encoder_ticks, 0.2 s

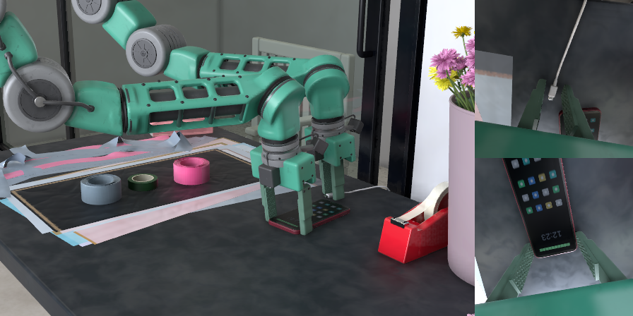R joints -21 -51 69 74 35 -99 3, 340 -85 9, 11 13 -99, 74 -67 0, 73. L joints -23 -24 63 53 141 104 20, 433 77 0, 12 7 -99, 49 -87 0, 28. Torso joints 279. Base. Camera 319 -1252 502, -6 95 -30, 100 6 0
1810,1466,2827,2890,2445,918,2084,73,1781,1773,2760,2649,3651,3236,2276,28,279,0,0,2048

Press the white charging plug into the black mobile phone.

1811,1466,2828,2890,2447,918,2082,64,1781,1775,2755,2647,3654,3229,2280,18,278,0,0,2048
